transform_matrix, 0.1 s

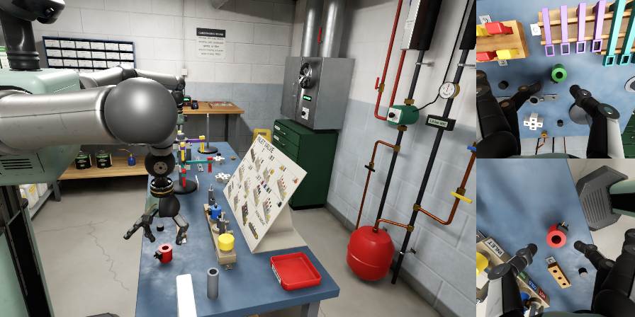R 375 -164 71, 1 0 -100, -93 37 -1, 61, tips 0 -40 145, 23 102 129, 0 38 147, -23 102 129. L 463 699 118, 0 -1 -100, 17 99 -1, 47, tips 0 33 145, 23 -102 129, 0 -32 147, -23 -102 129. Base. Camera 387 -840 564, 26 90 -35, 96 -26 5
right matrix: -0.371 -0.928 0.009 0.375 -0.928 0.371 0.001 -0.164 -0.004 -0.008 -1.000 0.071; gripper: 0.061; thumb: 0.000 -0.040 0.145; index: 0.023 0.102 0.129; middle: 0.000 0.038 0.147; ring: -0.023 0.102 0.129
left matrix: -0.985 0.172 0.000 0.463 0.172 0.985 -0.009 0.699 -0.002 -0.009 -1.000 0.118; gripper: 0.047; thumb: 0.000 0.033 0.145; index: 0.023 -0.102 0.129; middle: 0.000 -0.032 0.147; ring: -0.023 -0.102 0.129
base: 0.000 0.000 0.000

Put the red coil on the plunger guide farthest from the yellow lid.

right matrix: -0.372 -0.928 0.008 0.374 -0.928 0.372 0.000 -0.164 -0.003 -0.007 -1.000 0.063; gripper: 0.058; thumb: 0.000 -0.038 0.145; middle: 0.000 0.036 0.147; ring: -0.023 0.103 0.129
left index: 0.023 -0.101 0.130; middle: 0.000 -0.031 0.147; ring: -0.023 -0.103 0.129
